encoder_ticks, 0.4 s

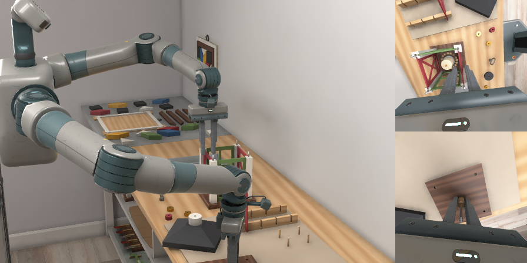R joints 83 70 -100 91 -93 73 -132, 560 -544 37, 0 0 -100, -44 -90 0, 23. L joints 101 11 -104 83 102 -79 -20, 641 -14 186, 0 0 -100, -100 0 0, 26. Torso joints 734. Base. Camera 89 -1940 918, 25 92 -31, 97 -26 -1
2987,2843,907,3083,988,2875,547,23,3198,2173,860,2994,3212,1149,1815,26,734,0,0,2048

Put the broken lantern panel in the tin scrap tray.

2986,2842,908,3081,988,2875,547,40,3177,2172,853,2996,3192,1165,1820,26,734,0,0,2048
